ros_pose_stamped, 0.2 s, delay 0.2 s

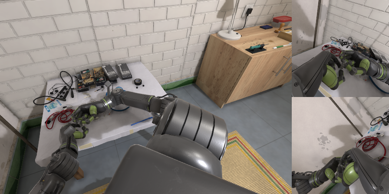R 445 -280 86, -20 98 -3, 98 20 -4, 1, tips 19 34 106, 20 55 108, 6 45 63, -11 44 56, -22 42 51. L 448 -295 47, 3 -84 -55, -100 -1 -4, 1, tips 18 -34 107, 19 -56 108, 6 -45 63, -10 -43 56, -22 -42 51. Camera 53 -76 584, 28 -65 -70, -92 -40 0
right_pose: {position: {x: 0.4453, y: -0.2798, z: 0.0860}, orientation: {x: -0.464, y: -0.548, z: -0.428, w: 0.549}}
right_gripper: {position: 0.0010}
right_thumb: {thumb_x: 0.0187, thumb_y: 0.0341, thumb_z: 0.1062}
right_index: {index_x: 0.0196, index_y: 0.0554, index_z: 0.1081}
right_middle: {middle_x: 0.0063, middle_y: 0.0449, middle_z: 0.0632}
right_ring: {ring_x: -0.0106, ring_y: 0.0435, ring_z: 0.0559}
right_little: {little_x: -0.0222, little_y: 0.0422, little_z: 0.0510}
left_pose: {position: {x: 0.4483, y: -0.2952, z: 0.0467}, orientation: {x: 0.617, y: -0.626, z: 0.351, w: 0.322}}
left_gripper: {position: 0.0014}
left_thumb: {thumb_x: 0.0176, thumb_y: -0.0338, thumb_z: 0.1068}
left_index: {index_x: 0.0186, index_y: -0.0559, index_z: 0.1085}
left_middle: {middle_x: 0.0064, middle_y: -0.0446, middle_z: 0.0630}
left_ring: {ring_x: -0.0100, ring_y: -0.0432, ring_z: 0.0562}
left_little: {little_x: -0.0218, little_y: -0.0421, little_z: 0.0511}

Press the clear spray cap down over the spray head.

right_pose: {position: {x: 0.4463, y: -0.2806, z: 0.0789}, orientation: {x: -0.464, y: -0.548, z: -0.428, w: 0.549}}
right_gripper: {position: 0.0000}
right_thumb: {thumb_x: 0.0199, thumb_y: 0.0434, thumb_z: 0.1020}
right_index: {index_x: 0.0207, index_y: 0.0469, index_z: 0.1030}
right_middle: {middle_x: 0.0063, middle_y: 0.0449, middle_z: 0.0631}
right_ring: {ring_x: -0.0103, ring_y: 0.0433, ring_z: 0.0560}
right_little: {little_x: -0.0218, little_y: 0.0423, little_z: 0.0511}
left_pose: {position: {x: 0.4484, y: -0.2951, z: 0.0456}, orientation: {x: 0.617, y: -0.626, z: 0.351, w: 0.322}}
left_gripper: {position: 0.0000}
left_thumb: {thumb_x: 0.0174, thumb_y: -0.0437, thumb_z: 0.1020}
left_index: {index_x: 0.0208, index_y: -0.0466, index_z: 0.1030}
left_middle: {middle_x: 0.0063, middle_y: -0.0447, middle_z: 0.0630}
left_ring: {ring_x: -0.0101, ring_y: -0.0430, ring_z: 0.0561}
left_little: {little_x: -0.0214, little_y: -0.0421, little_z: 0.0511}
